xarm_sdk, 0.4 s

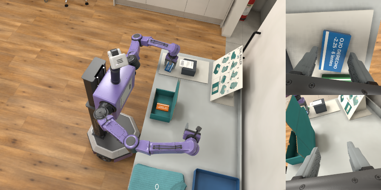R 631 -108 261, -6 86 -51, 100 7 0, 60. L 320 485 37, 0 0 -100, -100 5 0, 67. Base. Camera 485 -834 1630, -14 51 -85, 93 37 7
right.set_servo_cartesian([630.8, -107.8, 260.7, -179.5, -59.6, 93.7])
right.set_gripper_position(540)
left.set_servo_cartesian([319.6, 485.3, 37.1, 179.9, 0.1, -92.9])
left.set_gripper_position(603)
base.move(0.0, 0.0, 0.0)

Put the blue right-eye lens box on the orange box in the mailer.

right.set_servo_cartesian([630.8, -107.8, 260.9, -179.5, -59.6, 93.7])
left.set_servo_cartesian([319.6, 485.6, 24.8, 179.9, 0.2, -92.8])
left.set_gripper_position(563)
base.move(-0.1, 0.0, 0.0)
